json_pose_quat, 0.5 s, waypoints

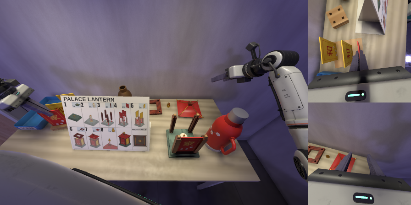R 743 -169 264, 64 31 -71, 43 -90 0, 60. L 308 686 137, 19 -32 -93, -86 -50 0, 3. Base. Camera 147 25 585, 67 22 -71, 31 -95 0
{"right": {"position": [0.743, -0.169, 0.264], "rotation": [0.086, -0.901, -0.205, -0.374], "gripper": 0.060}, "left": {"position": [0.308, 0.686, 0.137], "rotation": [0.096, 0.851, -0.489, 0.165], "gripper": 0.003}, "base": [0.000, 0.000, 0.000]}

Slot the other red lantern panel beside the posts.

{"left": {"position": [0.310, 0.683, 0.184], "gripper": 0.000}}
